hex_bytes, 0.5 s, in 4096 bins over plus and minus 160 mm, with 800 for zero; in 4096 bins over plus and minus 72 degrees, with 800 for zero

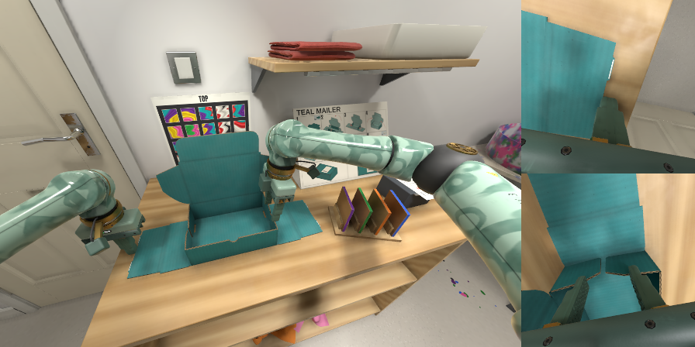R 32 369 341, -12 99 -3, 27 0 -96, 55. L -344 434 257, 0 100 0, -97 0 -26, 0. Base. Head -15 36. Camera 446, 0 59 81, 100 0 0

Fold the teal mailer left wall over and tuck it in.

8057FD8068008008007DE7FF7AE6E4800800800FFF800802801800800
